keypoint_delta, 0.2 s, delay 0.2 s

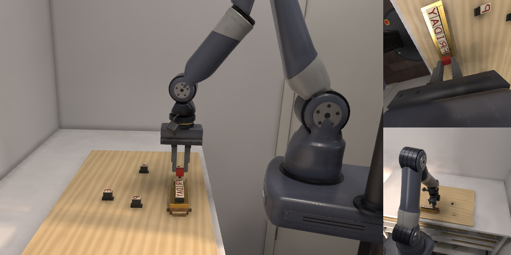R -17 372 849, -1 100 1, -100 -1 -5, 21. Base. Camera 1269, 1 29 96, 100 -4 0

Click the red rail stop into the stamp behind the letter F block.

R500502499478500498520500500 B500500500
